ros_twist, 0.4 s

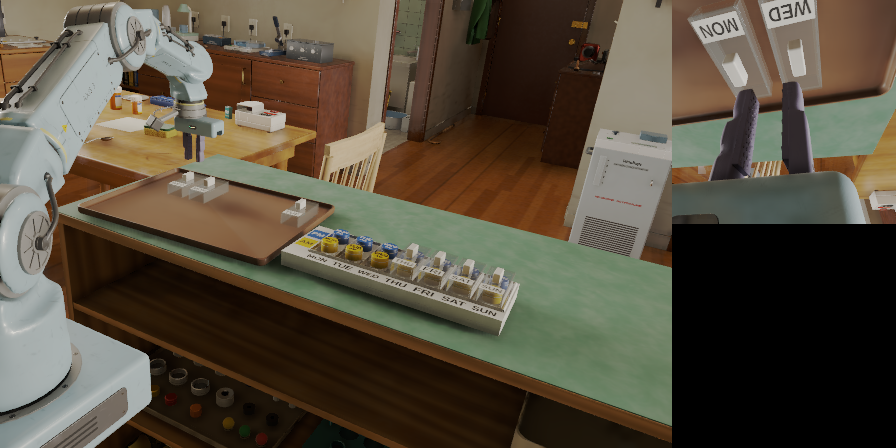R 698 266 93, 1 0 -100, -5 100 0, 20. Base. Camera -247 -546 469, 83 39 -39, 45 -89 8

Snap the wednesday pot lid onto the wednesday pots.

twist: {linear: {x: 0.005, y: 0.038, z: -0.062}, angular: {x: -0.01, y: 0.02, z: 0.00}}
gripper: {position: 0.020}
cmd_vel: {linear: {x: 0.000, y: 0.000}, angular: {z: 0.000}}
